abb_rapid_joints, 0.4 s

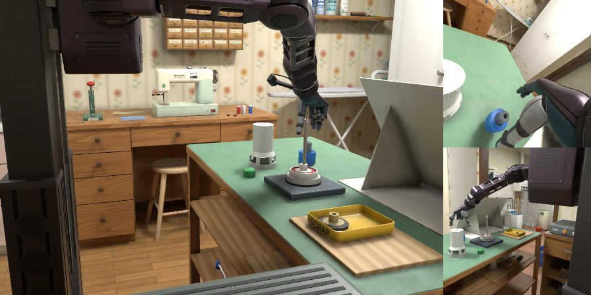R joints 90 13 -119 80 65 -32 49, 563 66 122, -1 0 -100, 78 63 -1, 81, tips 12 -11 103, 20 89 104, 5 89 105, -8 34 56, -18 33 50. Torso joints 773. Base. Camera 93 -977 334, 21 95 -23, 98 -21 0
MoveAbsJ [90.3,12.5,-118.8,80.3,65.0,-31.8,49.2], vmax, fine, tool0;
g_MoveTo 80.6;
Set_thumb [12.3,-10.7,103.1];
Set_index [19.7,89.0,104.3];
Set_middle [4.9,89.2,105.5];
Set_ring [-8.0,33.6,55.7];
Set_little [-18.0,33.1,50.2];
Set_torso [772.8];
Set_base [0.0,0.0,0.0];

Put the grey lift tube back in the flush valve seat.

MoveAbsJ [83.9,12.3,-117.5,76.5,58.6,-30.2,50.0], vmax, fine, tool0;
g_MoveTo 48.7;
Set_thumb [12.4,10.7,104.5];
Set_index [19.6,67.6,104.7];
Set_middle [4.8,67.5,104.9];
Set_ring [-8.0,34.0,55.0];
Set_little [-17.9,33.1,50.3];
Set_torso [770.5];
Set_base [-0.1,0.1,0.0];
